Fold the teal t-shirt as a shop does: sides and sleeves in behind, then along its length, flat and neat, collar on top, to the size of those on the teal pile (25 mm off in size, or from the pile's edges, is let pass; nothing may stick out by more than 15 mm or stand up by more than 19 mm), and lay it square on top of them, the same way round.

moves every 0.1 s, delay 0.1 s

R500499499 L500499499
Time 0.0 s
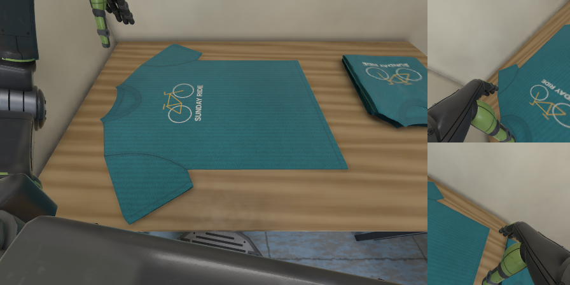C556 R568528356500600500518500598096t515488623i521606624m504606625r487607622l472604602e602520281 L443552364500600501482501402096t515512623i521394624m504394625r487393622l472396602e403563312 E510556

E490498
E465494
E432489
E401484
E381481
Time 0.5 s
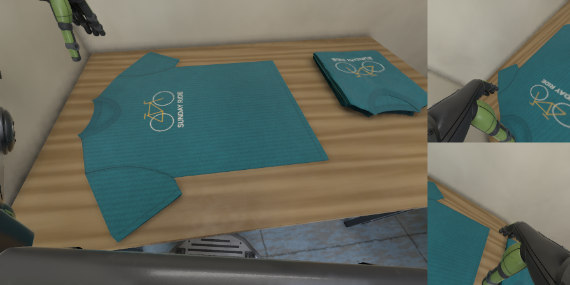C554 R537528369500600500495500600096t515488623i521606624m504606625r487607622l472604602e587521303 L413552347500600501505501400096t515512623i521394624m504394625r487393622l472396602e387564287 E496554

E379480
E394483
E425488
hold
hold
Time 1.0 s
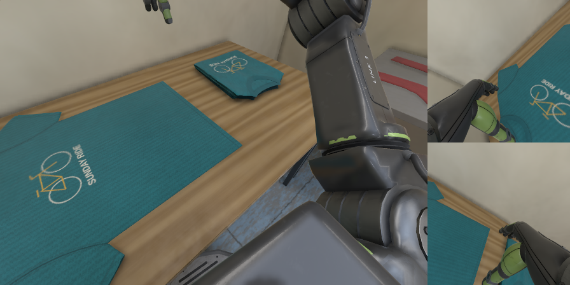C549 R465530369500600500447500585096t515488623i521606624m504606625r487607622l472604602e541522336 L368554290500600501554501416096t515512623i521394624m504394625r487393622l472396602e374566224 E467549

hold
hold
hold
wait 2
B499496503
B497485510
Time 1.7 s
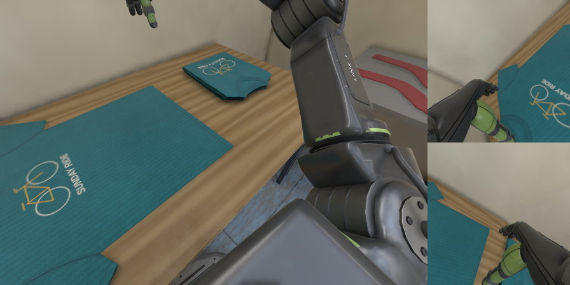C549 R462530368500600500445501584096t515488623i521606624m504606625r487607622l472604602e539522337 L367554287500600501555501417096t515512623i521394624m504394625r487393622l472396602e375566222 E466549

B494469521
B492456530
B491448534
B490448534
B491454531
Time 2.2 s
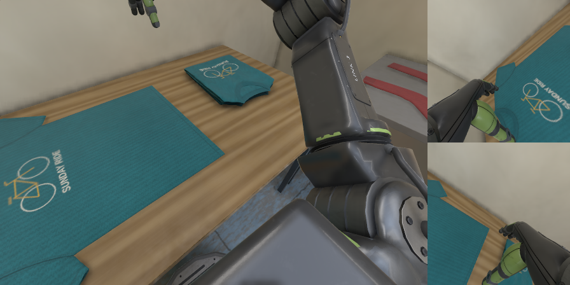C549 R463530368500600500445500584096t515488623i521606624m504606625r487607622l472604602e538523336 L367553287499600501555501417096t515512623i521394624m504394625r487393622l472396602e371565223 E466549

B494466524
B497482513
hold
R497498497
hold
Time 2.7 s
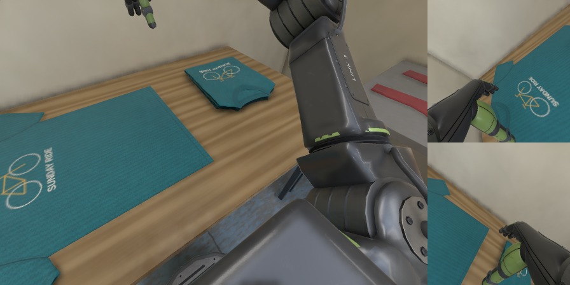C549 R461530368500600499445501584096t515488623i521606624m504606625r487607622l472604602e538522336 L366554287500600501555501417096t515512623i521394624m504394625r487393622l472396602e374566221 E466549

hold
hold
hold
hold
hold
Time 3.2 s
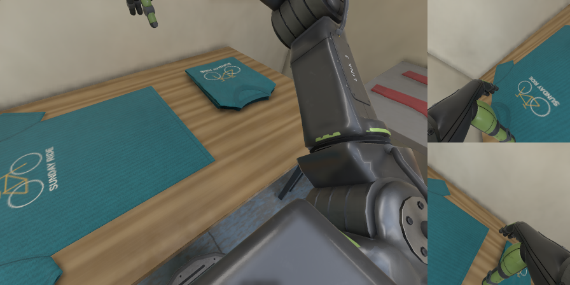C549 R462530368500600500445500584096t515488623i521606624m504606625r487607622l472604602e539522337 L366554287500600501555501417096t515512623i521394624m504394625r487393622l472396602e374566222 E466549

hold
R501494499e499496500 L501494499e500496500
R502487499e500488500 L501486499e500488500
R502479499e499481500 L501479500e500481501
R501474500e498477499 L502474500e500477502
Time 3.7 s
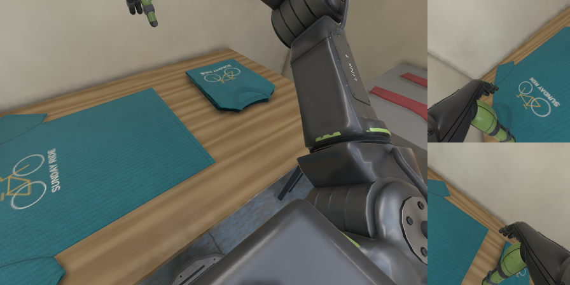C549 R462529368500600500445500584096t515488623i521606624m504606625r487607622l472604602e539522337 L366553287500600501555501417096t515512623i521394624m504394625r487393622l472396602e374565222 E466549

R501474500e497476499 L502474499e500476502
R501477499e499479500 L501477499e500478501
R501479499e499480500 L501478499e500479500
R501479499e499480500 L501479500e500480500
R501481499e500481500 L501481499e500482500
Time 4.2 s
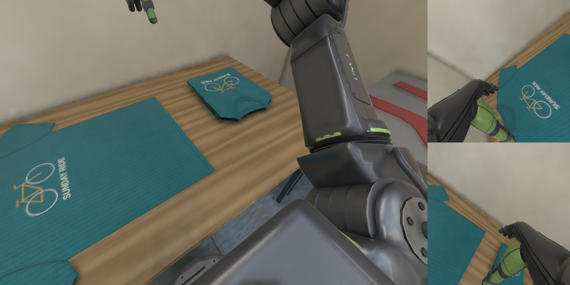C549 R462528368500600500445501584096t515488623i521606624m504606625r487607622l472604602e538521336 L367552287500600501555501417096t515512623i521394624m504394625r487393622l472396602e374564222 E466549

R501485499e501484502 L501485499e500485498
Re502492502
hold
hold
hold
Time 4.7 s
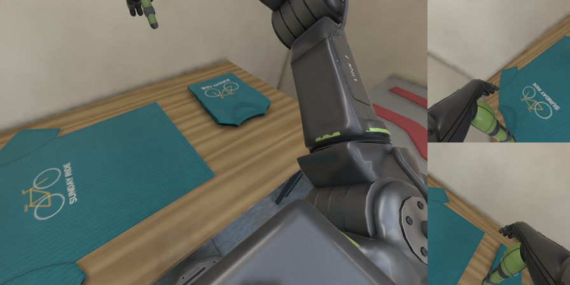C549 R462530368500600500445501584096t515488623i521606624m504606625r487607622l472604602e539522337 L367554287500600501555501417096t515512623i521394624m504394625r487393622l472396602e374566221 E466549

hold
E502500
E518502
E547507
E581511
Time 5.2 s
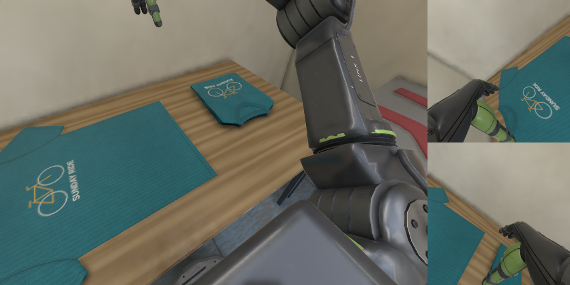C550 R472530370500600500451500587096t515488623i521606624m504606625r487607622l472604602e546522334 L371554296500600501549501413096t515512623i521394624m504394625r487393622l472396602e374566230 E470549

E606515
E616516
E607515
E581512
hold
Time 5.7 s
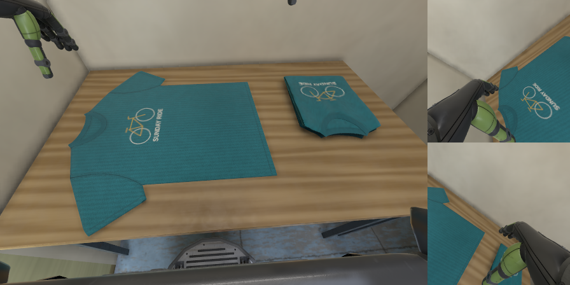C554 R550528364500600500504500600096t515488623i521606624m504606625r487607622l472604602e594521294 L425552355500600501496501400096t515512623i521394624m504394625r487393622l472396602e393564297 E502554

hold
hold
hold
hold
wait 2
R501502497t500509501i500491501m500491500r500491500l500493504 L499501498t500491501i500509501m500509500r500510500l500507504
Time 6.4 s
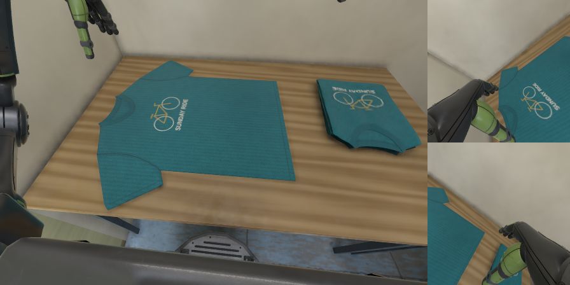C555 R559528360500600500512500599096t515488623i521606624m504606625r487607622l472604602e598520287 L434552360500600501489501401096t515512623i521394624m504394625r487393622l472396602e398564305 E506554

R501506495t500512501i500488501m500488500r500488500l500491505 L497503497t500489501i500512501m500512500r500512500l500509505e491500493
R501511493t500514501i500487500m500488500r500488500l501491504 L494506496t500486501i500513500m500512500r500512500l501509504e485497488
R500515491t500511500i500489500m500488500r500488500l501490504 L492510495t500488500i500511500m500512500r500512500l501510504e483499485
R500521489t500506500i500497500m500498500r500493500l500495502 L489514494t500489501i500505501m500503500r500506500l500505502e481500482
R500526488t501521499i500490500m500494500r500495500l500496501 L488517494t500497500i500503500m500503500r500503500l500504501e479502478
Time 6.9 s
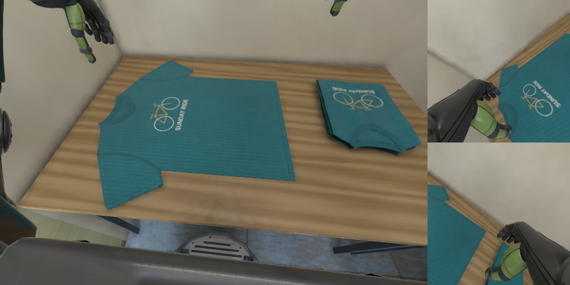C555 R559535357500600500512500599068t515506624i521588625m504589625r488588622l472591609e603525285 L430557358500600501489501401066t515493625i521413626m504411625r488412622l472409609e390564298 E506554

R501529486t500506500i500497500m500498500 L486519493t500490500i500506500m500503500r500502500e479501476
R501530485t501519497i500488499m500491499r500499500 L486521492t501475496i500514499m500508499e481503476
R501533484t499491500i500503500m500499500l499504499 L486522492t500495500i500503500m500503500
R500533485l499504499 L486522492t500511500i500494500m500499500l499496499
R500533485l499504499 L487522492l499496499
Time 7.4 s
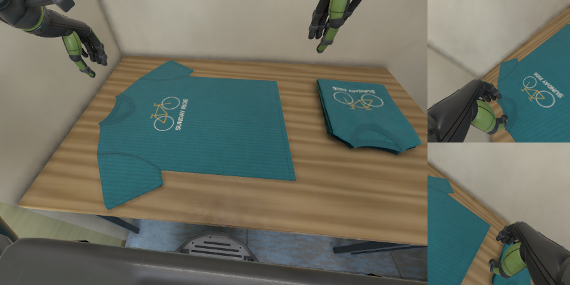C555 R559551350500600500512500599052t515516624i521582625m504584625r488587622l473588610e610532282 L423568355500600501489501401046t515479624i521421626m504416625r488414622l473415610e381565287 E506554

R501533485500499500500 L488523492m500499500l499496499
R501533486 L488523492
R501533486 L489523492
R500534486 L489523493500499500500e491500478
R500534486 L490523493
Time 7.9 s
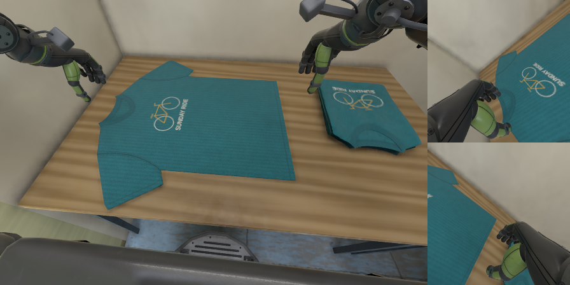C555 R559572342500600500511500599063t514508624i521586625m504586625r488587622l472590609e618543276 L416582351500600501489501401063t515492624i521414626m504414625r488414622l472410609e373567271 E506554

R500533487 L491524493
R501533487l500499500 L491524492
R501534487 L491524492
R500534487l500499500 L492524493
R500534487 L493525493
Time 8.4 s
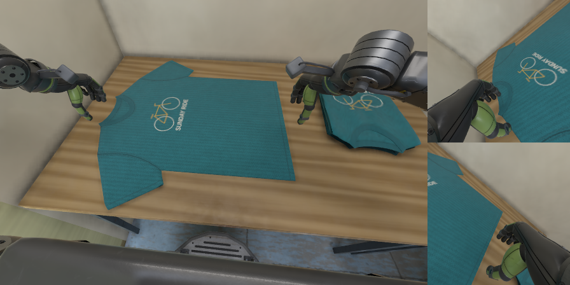C555 R558591336500600500511500599063t514508624i521586625m504586625r488587622l472589609e622551272 L411596348500600501489501401063t515492624i521414626m504414625r488414622l472410609e368560260 E506554

R500533488 L494524493
R500531489 L495523494
R501528490 L496521494
R501523491 L496517495
R500519493 L498514496
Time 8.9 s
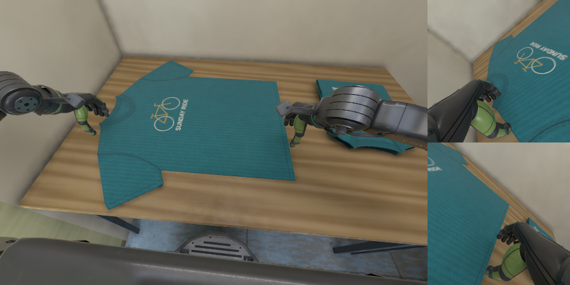C555 R558608330500600500511500599063t514508624i521586625m504586625r488587622l472589609e623558269 L408609346500600501489501401063t515492624i521414626m504414625r488414622l472410609e367553256 E506554

R500514495 L499510497
R500508497 L499506498
R501504498
L500500499
hold
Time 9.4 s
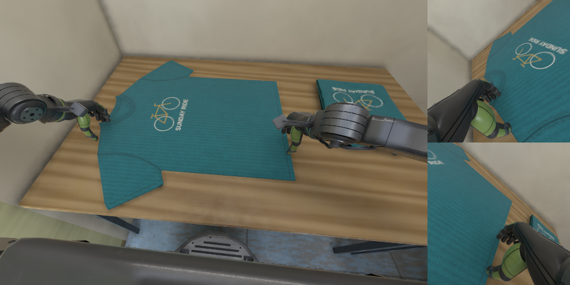C555 R558612329500600500511500599063t514508624i521586625m504586625r488587622l472589609e623561268 L407612345500600501489501401063t515492624i521414626m504414625r488414622l472410609e367552255 E506554

R500499499
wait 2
R501498499 L501498499
L501497499
hold
L501498499
hold
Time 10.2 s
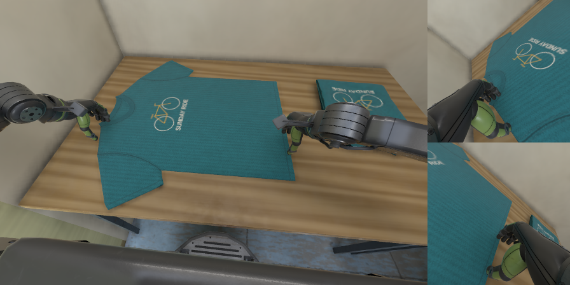C555 R558612329500600500511500599063t514508624i521586625m504586625r488587622l472589609e623561268 L407612345500600501489501401063t515492624i521414626m504414625r488414622l472410609e367552255 E506554

hold
R500499499 L499499499
R497499499 L497499500 B500497500
R494499500 L495499500 B500494500
R493500500 L493499500499500500500 B500490500
R492500500e493498511 L491498500 B500488500
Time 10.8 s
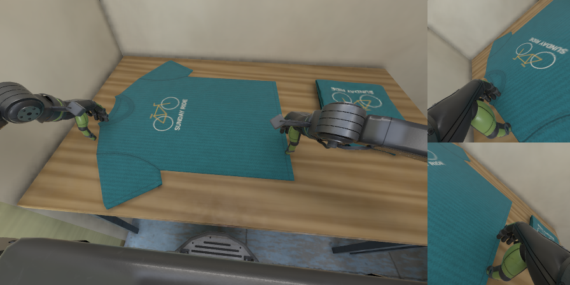C555 R556612329500600500511500599063t514508624i521586625m504586625r488587622l472589609e623561270 L405612345500600500489500401063t515492624i521414626m504414625r488414622l472410609e367551255 E506554

R489500500 L489498501 B500487501
R488499500 L488499501 B500487501
R487498500 L487500501 B500486500
R488499500 L489499500 B500487500
R491499500 L491498500 B500489500
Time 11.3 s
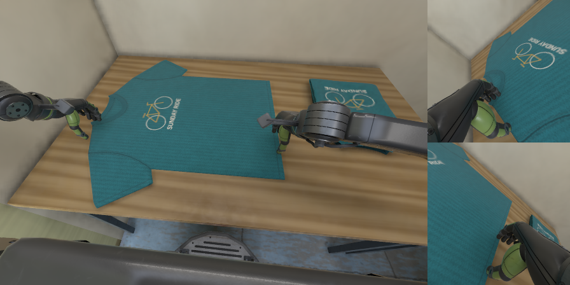C555 R549612330500600500511500599063t514508624i521586625m504586625r488587622l472589609e618561277 L398612346500600500489500401063t515492624i521414626m504414625r488414622l472410609e367547253 E506554

R494499500 L494499500 B500492500
R496499500 L496500499 B500495500
L498499499
R499499499
hold
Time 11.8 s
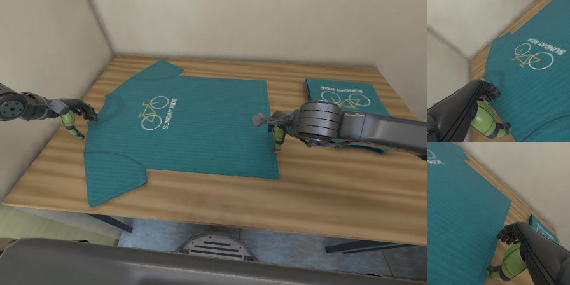C555 R547612330500600500511500599063t514508624i521586625m504586625r488587622l472589609e616561279 L396612346500600500489500401063t515492624i521414626m504414625r488414622l472410609e367546253 E506554

hold
hold
hold
R501501499 L501500499
R501503499 L501503499
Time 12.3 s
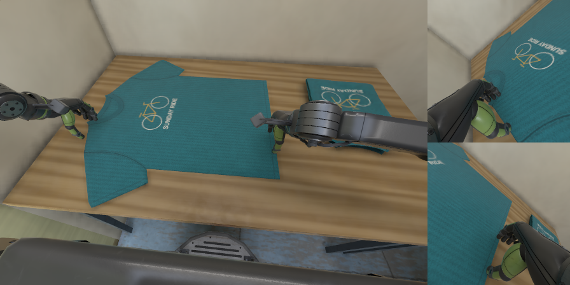C555 R547612330500600500511500599063t514508624i521586625m504586625r488587622l472589609e616561279 L396612346500600500489500401063t515492624i521414626m504414625r488414622l472410609e367546253 E506554

R501504499 L501504499
R502505499 L501504499
R502506499 L501504499
R502505499 L501504499
R501505500 L501504499
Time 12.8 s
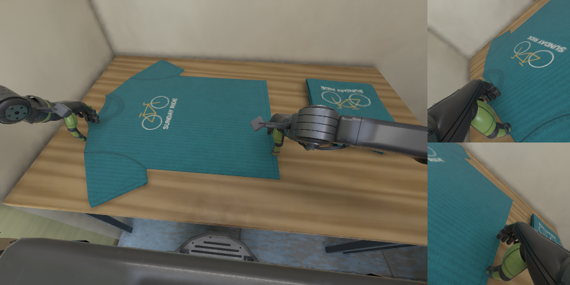C555 R547615330500600500511500599063t514508624i521586625m504586625r488587622l472589609e617562278 L396615346500600500489500401063t515492624i521414626m504414625r488414622l472410609e367548254 E506554

R501505500 L501504499
R501505499 L501504499
R501504499 L501504499
R502505499 L501504499
R502505500 L501505499
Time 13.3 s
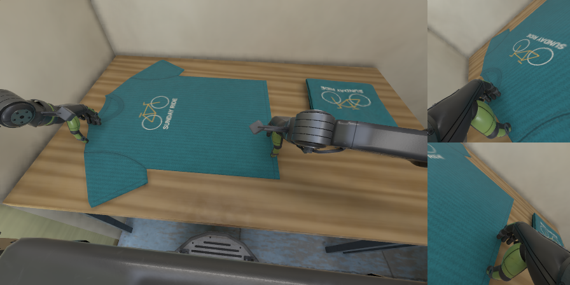C555 R547618330501600500511500599063t514508624i521586625m504586625r488587622l472589609e617564278 L396618346500600500489500401063t515492624i521414626m504414625r488414622l472410609e367549254 E506554

R501505500 L501505499
R501505499 L501504499
R501504499 L501503500
R502504499500500501500 L501503500
L501502499
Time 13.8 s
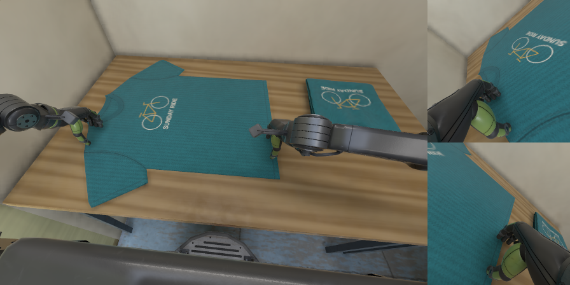C555 R548621330500600500511500599063t514508624i521586625m504586625r488587622l472589609e617565277 L396621346500600500489500401063t515492624i521414626m504414625r488414622l472410609e367551255 E506554

hold
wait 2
R500500499 L500499499
R500502499 L500500499
R501503499 L501501499
R501502500 L501502500
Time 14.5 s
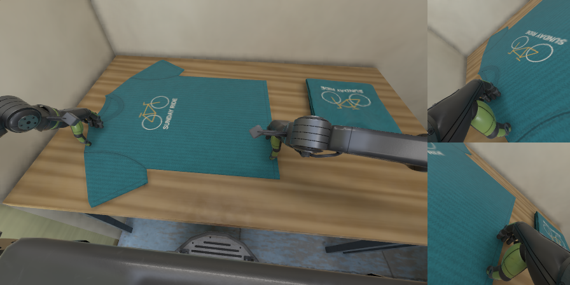C555 R547622330500600500511500599063t514508624i521586625m504586625r488587622l472589609e617566277 L396622346500600500489500401063t515492624i521414626m504414625r488414622l472410609e367551255 E506554

R501502500 L501502500
R500502499 L500502499
R501502499 L501502499
R501502499 L501501499
R501503499 L501501499
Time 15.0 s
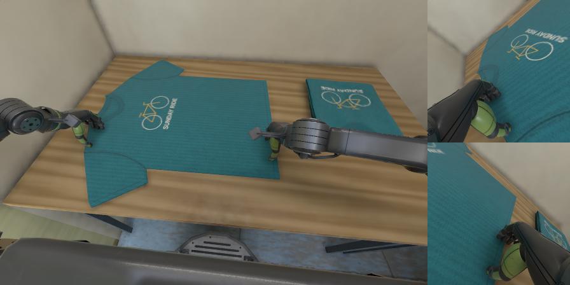C555 R547624330500600500511500599063t514508624i521586625m504586625r488587622l472589609e617567277 L396624346500600500489500401063t515492624i521414626m504414625r488414622l472410609e367552255 E506554

R500503499 L500502499
R500502499 L500503499
R501498500 L501498499
hold
hold
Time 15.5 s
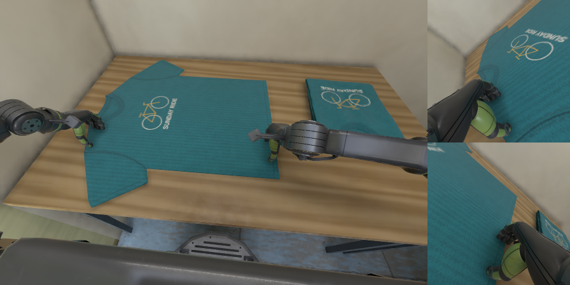C555 R547624330500600500511500599063t514508624i521586625m504586625r488587622l472589609e616567278 L396623347500600500489500401063t515492624i521414626m504414625r488414622l472410609e367552255 E506554

hold
L501499499
hold
R500500499
R500501499 L501501499
R501503499 L501502499
R501503499 Lm500499501
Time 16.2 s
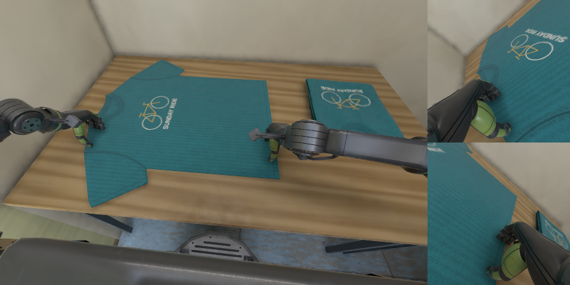C555 R547625330500600500511500599063t514508624i521586625m504586625r488587622l472589609e616567278 L396624347500600500489500401063t515492624i521414626m504414625r488414622l472410609e367553255 E506554

R501503500 L500502499
R501503500
R501503499 L501503499
Rt501501500
hold
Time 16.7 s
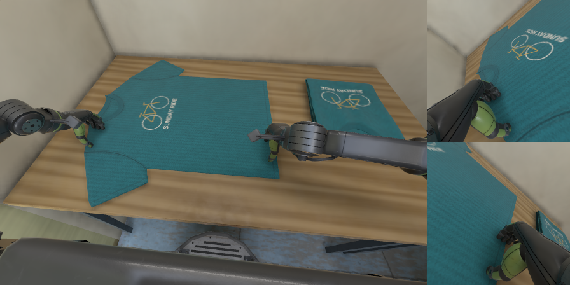C555 R547625331500600501511499599063t515507624i521586625m504586625r488587622l472589609e616568278 L396624347500600501489501401063t515492624i521414626m504415625r488414622l472410609e367553256 E506554

Li500500499
hold
Lm500498501
Lt499500500
Li500500501
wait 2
Lm500497501
R501504499 L500504498500500500500
hold
Rt501502501 L501503499500500500500i500499500
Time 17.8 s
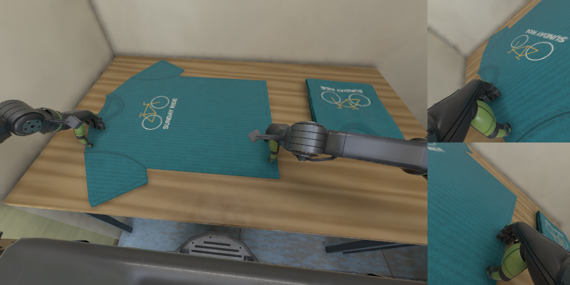C555 R547625331500600501511499599063t515507624i521586625m504586625r488587622l472589609e616568278 L396624347500600502489502401063t515492624i521414626m504414625r488414622l472410609e367552255 E506554

R501503500
Rm499500501
R501504499500500500500t501501500 L500504499
Rt500503500i500498500m500499500r500494500l500494500
R501504499t501511500i500493500m500497500 Lt501499501m500497500
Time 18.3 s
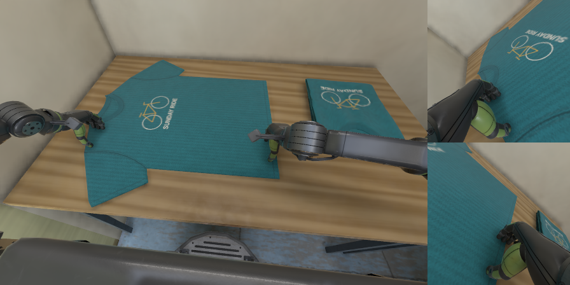C555 R547625331500600501510499599063t515507625i521586625m504586625r488587622l472589609e616568278 L396624347500600503489503401064t515492624i521414626m504414626r488414622l472410609e367552255 E506554

Rt501519498i500489499m500494499r500495500
Rt501516499i500492500r500497500l500498500 Lm500498500
Rt500509499i500494500m500494500r500494500l500494500 Lt500501500r500502500l500502500
Ri500495500m500493500r500491500l500491500 Lt501493500i500504500m500502500r500505500l500506500
Rt500501500r500492500l500492500 Lt501485499i500508500m500505500
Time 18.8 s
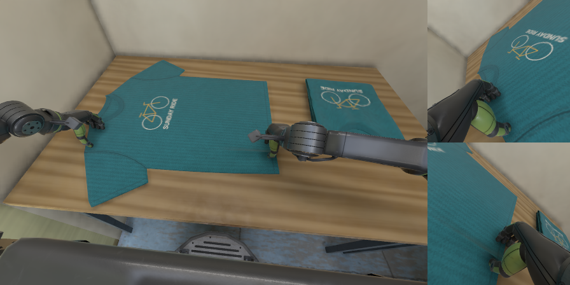C555 R547625331500600501511500599041t516521624i521575625m504579625r488577622l472578609e616568278 L396624347500600502489502401064t515492625i521414626m504413625r488415622l472412609e367552255 E506554

Rm500495500r500494500l500495500 Lt501479497i500511499m500506499l500503500
Rt500499500l500497500 Li500509499m500507499r500504500l500504500
Rr500497500l500497500 Lt501492499i500507500m500507500r500508500l500508500
Lt500500501m500506500r500509500l500509500
Lt499504501r500507500
